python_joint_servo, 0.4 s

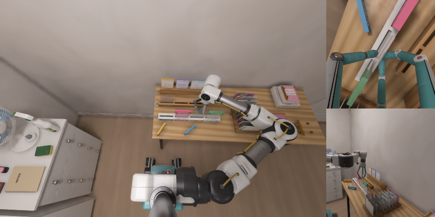R joints 90 59 -88 121 94 -93 63, 485 -251 147, -9 1 -100, 100 -2 -9, 7, tips 0 -12 199, 6 6 197, -5 6 197. Torso joints 358. Base. Camera 67 -7 1061, 43 2 -91, 3 -100 0
arm.servo_j([1.576, 1.033, -1.541, 2.116, 1.642, -1.623, 1.104])
arm.gripper.move(0.007)
arm.move_thumb(0.000, -0.012, 0.199)
arm.move_index(0.006, 0.006, 0.197)
arm.move_middle(-0.005, 0.006, 0.197)
torso.move(0.358)
base.move(0.000, 0.000, 0.000)

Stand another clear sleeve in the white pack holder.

arm.servo_j([1.555, 1.034, -1.549, 2.115, 1.620, -1.605, 1.101])
arm.gripper.move(0.000)
arm.move_thumb(0.000, -0.003, 0.195)
arm.move_index(-0.001, 0.000, 0.194)
arm.move_middle(0.001, -0.001, 0.194)
